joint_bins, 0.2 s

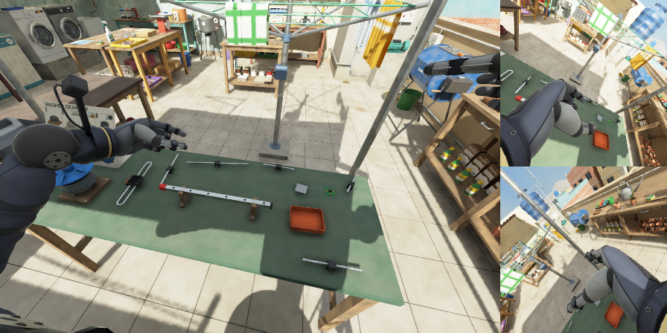R joints 127 63 -79 139 -116 97 -19, 460 -210 634, 81 48 -33, 48 -87 -11, 96, tips 15 -12 123, 21 106 124, 4 106 125, -13 107 122, -28 104 102. L joints 6 59 18 136 68 -65 93, 476 253 446, 37 -82 -43, -88 -46 14, 31, tips 15 -13 125, 15 -74 126, 6 -44 74, -10 -40 66, -22 -39 60. Torso joints 824. Base. Camera 131 16 720, 71 14 -69, 20 -98 0

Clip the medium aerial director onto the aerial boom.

128 128 128 128 128 128 128 255 128 128 128 128 128 128 128 128 128 128 128 128 128 128 128 155 122 78 123 104 133 129 60 128 123 128 128 130 128 128 128 128 128 128 128 128 128 128 128 128 128 128
